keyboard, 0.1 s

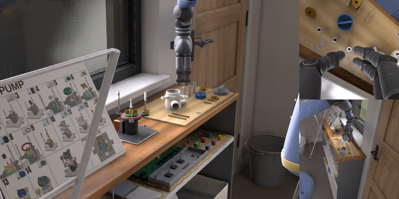R 130 476 1688, 1 100 1, -2 1 -100, 18, tips 0 -21 176, 15 20 178, -15 20 178. Camera 1427, 0 32 95, 100 0 0

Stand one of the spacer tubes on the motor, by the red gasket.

> f4
